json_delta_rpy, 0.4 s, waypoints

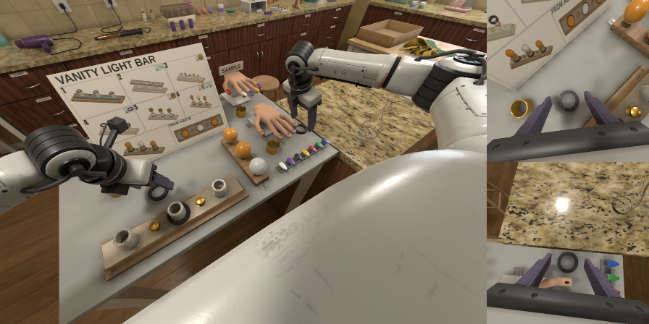R 472 -522 901, -1 -36 -93, -100 3 0, 82. L 489 39 900, 29 -20 -94, -57 -82 0, 82. Base. Head -32 52. Camera 134 -40 1331, 53 -33 -78, -53 -85 0

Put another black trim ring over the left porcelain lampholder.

{"right": {"position": {"x": 0.0, "y": 0.0, "z": 0.2}}, "left": {"position": {"x": -0.7, "y": 0.3, "z": -22.3}, "rotation": {"roll": -0.2, "pitch": -0.4, "yaw": 0.0}}, "base": {"forward": -0.1, "left": 0.0, "turn_left": 0.0}}
